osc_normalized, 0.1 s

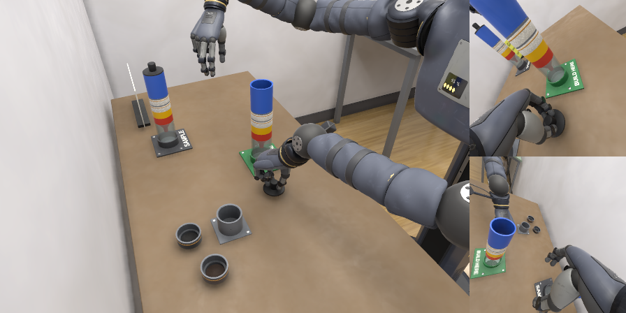R 517 -434 262, 0 0 -100, 69 72 0, 71, tips 15 3 124, 24 90 126, 6 89 125, -10 40 66, -22 39 60. L 472 -167 28, 0 0 -100, -36 93 0, 16, tips 15 -31 125, 24 -62 126, 6 -62 126, -10 -40 66, -21 -39 60. Camera 781 387 630, -27 -73 -63, -92 38 -5

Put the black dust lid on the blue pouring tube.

[0.000, 0.000, 0.000, 0.000, 0.000, 0.000, -0.49, 0.000, 0.000, 0.000, 0.000, 0.000, 0.000, 0.000, 0.000, 0.000, 0.000, 0.000, 0.000, 0.000, 0.000, 0.000, 0.000, 0.000, 0.000, 0.000, 0.000, 0.000, 1.00, 0.006, -0.037, -0.017, 0.001, 0.014, -0.005, 0.000, 0.013, -0.011, 0.000, 0.000, -0.012, 0.000, 0.000, -0.013]
